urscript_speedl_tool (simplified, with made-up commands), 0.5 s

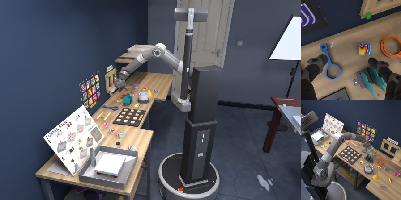R -333 803 1863, -39 85 34, 62 -3 79, 97, tips 0 -68 176, 30 125 157, 0 53 178, -30 124 157. Base. Camera 951, 0 43 90, 100 -1 0

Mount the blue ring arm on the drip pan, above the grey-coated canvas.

speedl(in_tool([0.041, -0.183, 0.122, 0.36, -0.09, -0.56]), a=5)
rq_move(146)
set_thumb([0.000, 0.027, 0.000])
set_index([0.000, 0.000, 0.000])
set_middle([0.000, -0.020, 0.000])
set_ring([0.000, 0.000, 0.000])
set_base([0.000, 0.000, 0.000])
